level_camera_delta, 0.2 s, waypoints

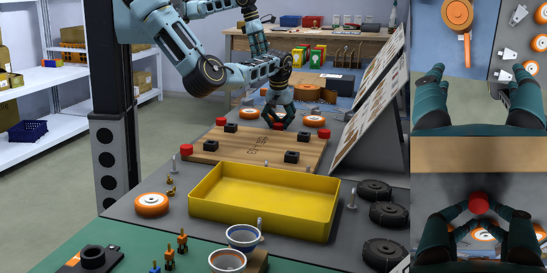R 245 451 1395, 10 97 23, -93 1 38, 28, tips 18 -22 130, 19 22 131, -19 10 127, -19 -9 127. L 222 280 1761, 29 95 -12, -24 -5 -97, 112, tips 19 66 131, 19 -66 131, -19 -66 131, -19 66 131. Base. Camera 1316, 0 34 94, 100 1 0

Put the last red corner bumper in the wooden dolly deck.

R499496500500500500484t500514495i500477491m500491496r500509496 L500500500t500500500r500500500 B500500500
